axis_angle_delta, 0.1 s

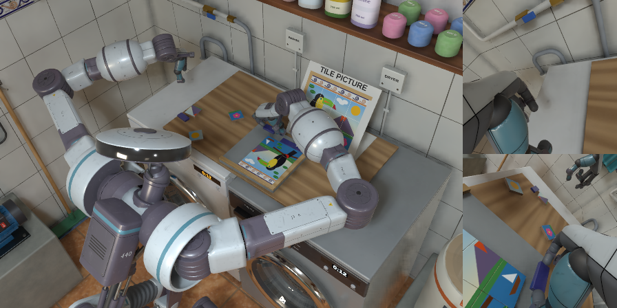R 745 56 55, 22 1 -98, -2 100 1, 30, tips 23 23 135, 24 92 135, 9 55 79. L 702 501 143, 1 1 -100, -76 -64 -2, 37, tips 23 -18 142, 23 -98 144, 9 -54 93. Base. Camera -248 -791 1314, 46 51 -73, 68 -73 -8

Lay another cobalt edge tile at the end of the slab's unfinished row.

right position: 0.2 0.0 -1.2; gripper: 1.5; thumb: 0.1 0.8 -0.2; index: 0.1 -0.8 -0.2; middle: 0.0 0.0 0.0
left position: 0.0 0.0 0.0; gripper: 3.7; thumb: 0.0 0.0 0.0; index: 0.0 0.0 0.0; middle: 0.0 0.0 0.0
base: 0.0 0.0 0.0
